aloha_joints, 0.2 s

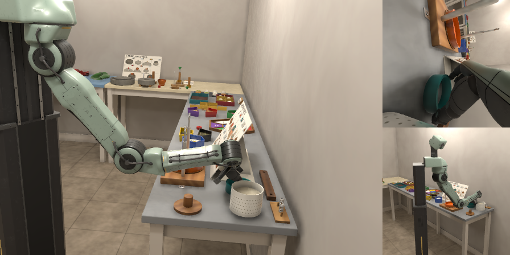R joints -30 33 70 50 -88 -126, 561 473 36, 35 53 -77, -84 54 0, 70, tips 19 -5 149, 20 116 150, 8 53 85, -13 49 75. Torso joints 653. Base. Camera 1039 -694 632, -50 82 -29, 84 54 5
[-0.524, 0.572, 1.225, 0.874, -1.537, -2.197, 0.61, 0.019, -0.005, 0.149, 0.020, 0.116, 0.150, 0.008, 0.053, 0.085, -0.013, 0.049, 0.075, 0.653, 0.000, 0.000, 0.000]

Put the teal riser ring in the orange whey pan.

[-0.524, 0.572, 1.225, 0.875, -1.537, -2.197, 0.47, 0.019, 0.009, 0.150, 0.020, 0.102, 0.152, 0.008, 0.053, 0.081, -0.013, 0.049, 0.072, 0.653, 0.000, 0.000, 0.000]
